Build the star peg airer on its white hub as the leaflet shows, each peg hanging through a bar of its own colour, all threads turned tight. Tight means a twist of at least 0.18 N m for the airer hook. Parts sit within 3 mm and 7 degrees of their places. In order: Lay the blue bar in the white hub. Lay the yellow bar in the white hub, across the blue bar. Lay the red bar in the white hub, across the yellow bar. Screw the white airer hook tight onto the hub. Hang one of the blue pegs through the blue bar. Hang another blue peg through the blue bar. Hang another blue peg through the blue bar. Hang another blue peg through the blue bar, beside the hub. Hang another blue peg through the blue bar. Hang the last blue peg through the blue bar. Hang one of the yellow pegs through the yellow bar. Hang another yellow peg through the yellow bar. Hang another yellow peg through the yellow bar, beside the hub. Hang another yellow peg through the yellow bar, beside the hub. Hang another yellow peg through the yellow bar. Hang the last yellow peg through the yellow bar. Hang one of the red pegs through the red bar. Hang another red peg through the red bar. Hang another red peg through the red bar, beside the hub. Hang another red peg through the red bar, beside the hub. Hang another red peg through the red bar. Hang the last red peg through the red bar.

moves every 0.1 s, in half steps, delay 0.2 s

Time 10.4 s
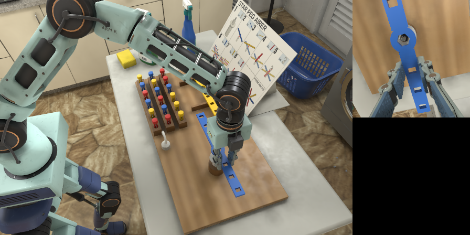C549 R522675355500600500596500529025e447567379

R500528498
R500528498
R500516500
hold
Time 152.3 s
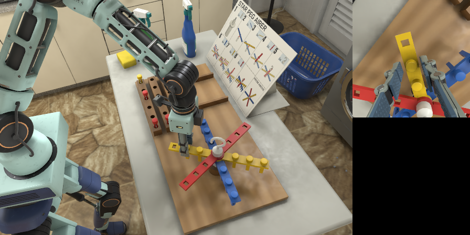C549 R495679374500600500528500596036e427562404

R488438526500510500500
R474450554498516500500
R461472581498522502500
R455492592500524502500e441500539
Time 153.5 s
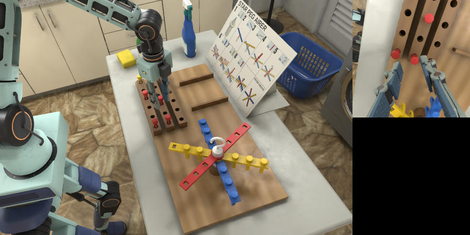C549 R472669422500600499570500572036e393562422

R453506594502528502500e453526527
R455508594502528500500
R456510596502526500500
R455512594502526500500
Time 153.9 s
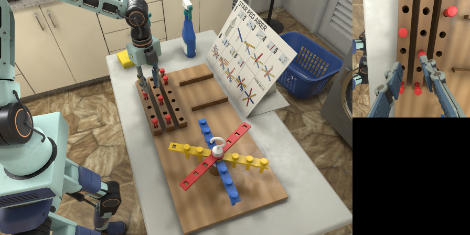C549 R463671440500600499582500558036e385566427

R453518594500526502500e466540529
R455524594500524502500e470544531
R461536581502522500500e478542526
R471548561502518500500
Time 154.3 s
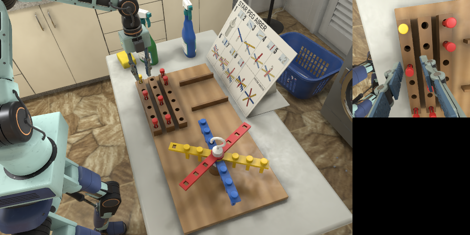C549 R452675464500600499592500539036e375576435

R480554539502512500500
R492552517502506500500
R500536502
R502514498
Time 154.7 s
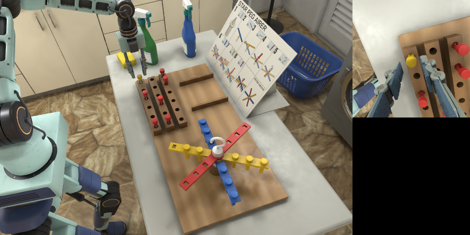C549 R448686473500600499596500529036e373584439

hold
hold
R500500500500500500464
hold
hold
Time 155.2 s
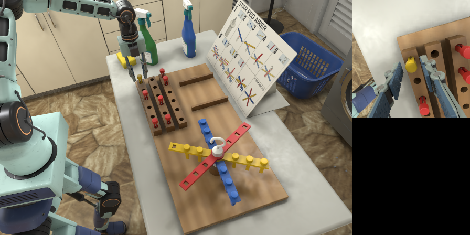C549 R448688473500600500596500529036e373585440

hold
hold
hold
R500494500
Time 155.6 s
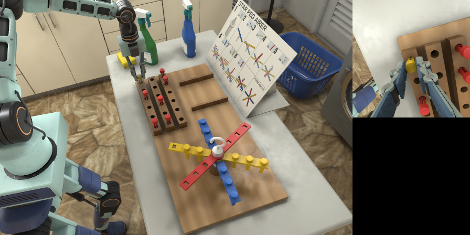C549 R448688473500600500596500529020e373585440

R500466500
R502434498500498500500e492474485
R509422476500492500500
R519428453498484500500
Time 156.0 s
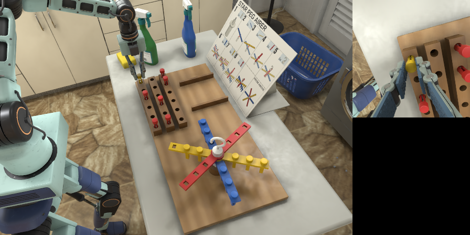C549 R448685473500600500596500529019e373583439

R530442429500478502500
R534460412500476502500e519452467
R537474406498474500500e522460470
R538478403498470500500e526460468
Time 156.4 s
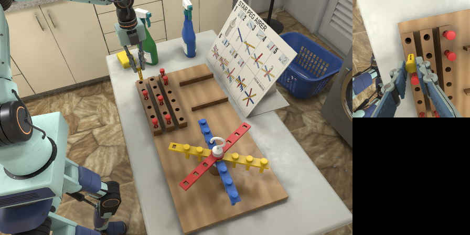C549 R452669463500600501592500540019e374573432

R538484403498470500500e532462467
R540486401498470500500e533464467
R540488403498470500500e535466466
R538488403500470500500e537468464
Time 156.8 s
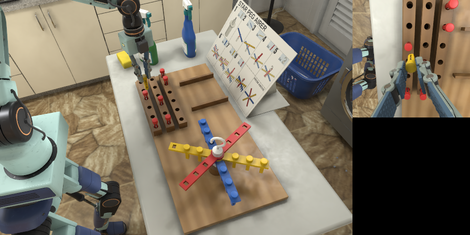C549 R460664442500600501581500558019e379563424

R538488403500468498500
R538488401498468498500
R538488403498470500500
R538488403500470500500
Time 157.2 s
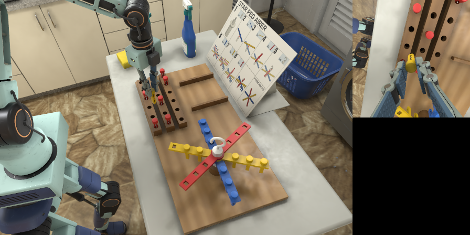C549 R469661417500600501563499578019e390554413

R538490403500472500500e543484465
R540490401498472498500e544490469
R541496405498474498500e548494469
R537504408498476500500e550498470
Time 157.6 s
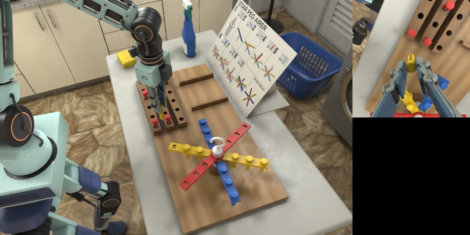C549 R476659398500600501546499589019e398551406

R526520431500480500500e544504481
R516530459500486498500
R508522483
hold
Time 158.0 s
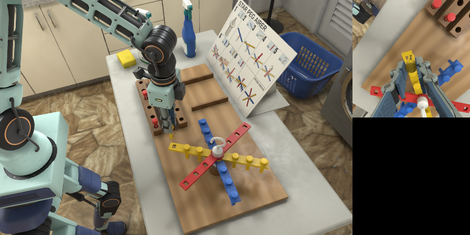C549 R484661379499600501529500596019e409550400

hold
hold
R500504500
R500510502500502500500
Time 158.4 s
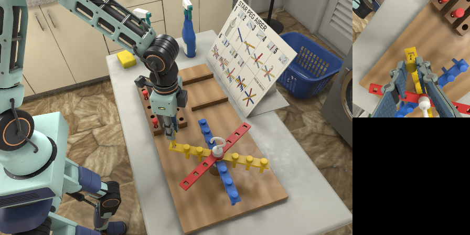C549 R485663377500600500527500596019e411551400

R500516502
R500524500
R500534500
R500540500
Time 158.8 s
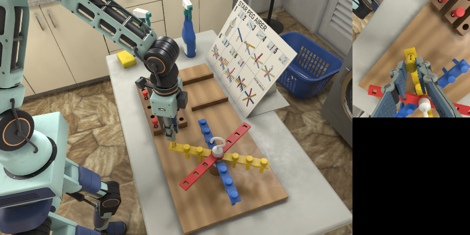C549 R485666377500600500528500596019e413552401

R500542500
R500542500
R500532500
R500522500
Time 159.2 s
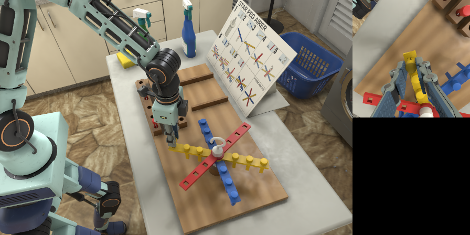C549 R485674377500600500528500596019e417555402

R500510500
hold
hold
R500500500500500500517
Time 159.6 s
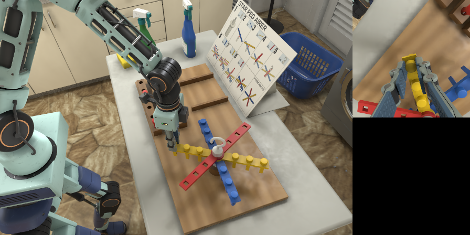C549 R485679377500600500528500596019e419557403

hold
hold
hold
hold
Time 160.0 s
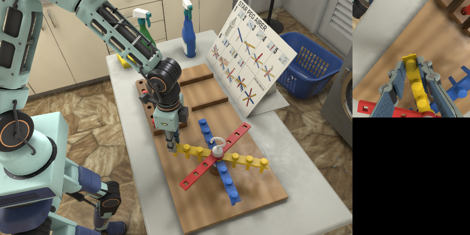C549 R485679377500600500528500596031e419557403

hold
R500494500500502500500
R498472502500508500500e484494504
R499448506500514500500e470488504
R495448523500522500500
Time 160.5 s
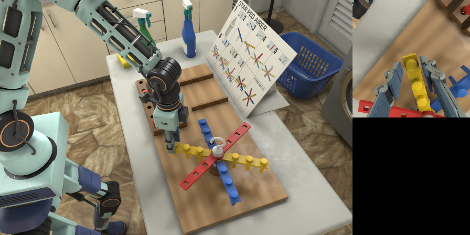C549 R485678377500600500529500596037e419556403

R494462539500532502500
R491486550500536502500
R492504554498536500500
R490512552498536500500
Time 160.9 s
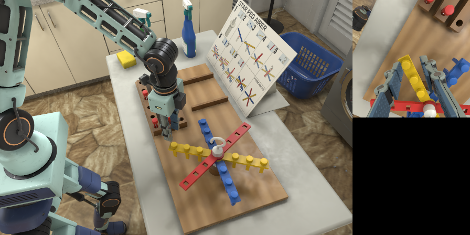C549 R484668385500600500550500586037e411555407

R491514550500534500500
R491516550502534500500e485524537
R491516552502536500500
R491516552500536500500
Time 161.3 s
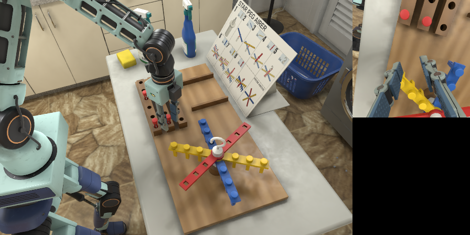C549 R482671396500600500572500570037e407559415

R491518550500534500500
R491522550500534500500
R491528550500534500500
R492538542500534500500
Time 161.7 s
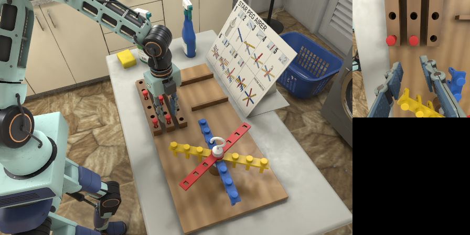C549 R480675408500600499588500548037e403565422

R494544529502528500500
R498546514502516500500e507528521
R500542502
R500526500
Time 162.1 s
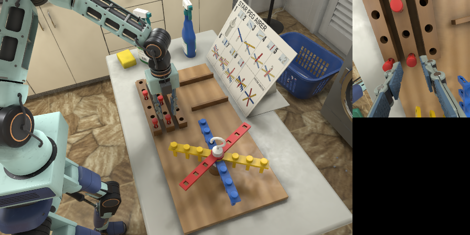C549 R479683414500600500595500530037e403570427

hold
hold
hold
hold
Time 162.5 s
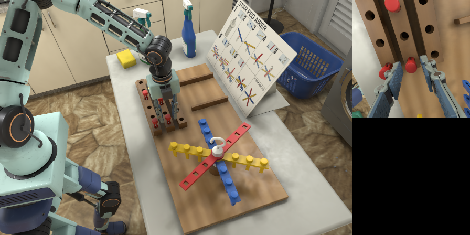C549 R479688415500600500596500529037e404573429

R500500500500500500463
hold
hold
hold
hold
